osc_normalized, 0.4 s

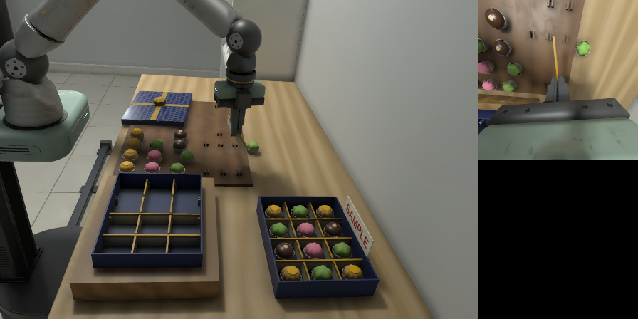R 591 -194 99, 1 0 -100, 98 20 1, 2. Base. Camera 489 -1022 528, 12 84 -52, 99 -9 8

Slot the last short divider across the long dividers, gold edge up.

[-0.213, -0.263, 0.112, 0.003, 0.005, 0.458, 1.00, 0.000, 0.000, 0.000]
